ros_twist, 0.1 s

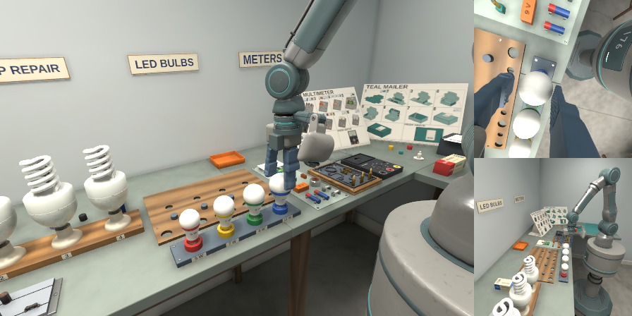R 355 152 104, -5 0 -100, -100 -1 5, 65. Base. Camera -42 502 385, 82 -43 -37, -48 -87 -6

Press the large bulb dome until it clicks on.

twist: {linear: {x: 0.066, y: -0.002, z: 0.094}, angular: {x: -0.01, y: -0.11, z: 0.00}}
gripper: {position: 0.065}
cmd_vel: {linear: {x: 0.000, y: 0.000}, angular: {z: 0.00}}
